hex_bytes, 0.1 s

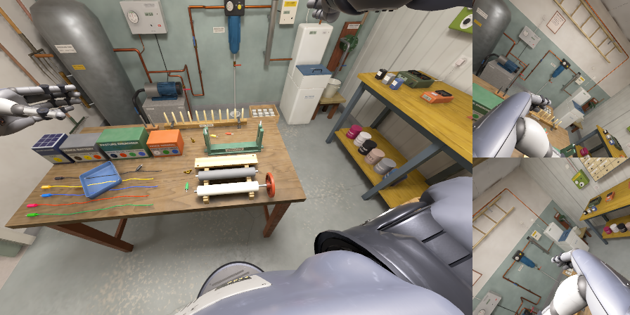R 104 13 418, -56 14 82, 83 11 55, 96, tips 15 -12 123, 21 106 124, 4 106 125, -13 107 122, -28 104 102. L -368 183 308, 89 20 41, 42 -4 -91, 96, tips 15 12 123, 21 -106 124, 4 -106 125, -13 -107 122, -28 -104 102. Base. Camera 666, 0 77 64, 100 0 0

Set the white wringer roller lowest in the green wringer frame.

8008008008008008000008008008008008008008008008008008008008008008007FC8087FF8008008000008008008008008008008008008008008008008008008007C88007EA
